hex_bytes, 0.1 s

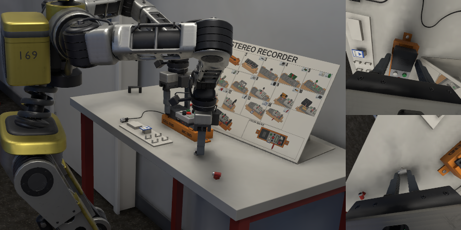R 104 595 1426, 0 100 0, 6 0 100, 21. L 38 556 1665, 3 100 -4, 84 0 55, 66. Base. Camera 615, 1 33 94, 100 -4 0

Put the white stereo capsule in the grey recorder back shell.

800800800800800800E497FD7FF7E980080080066D800800800
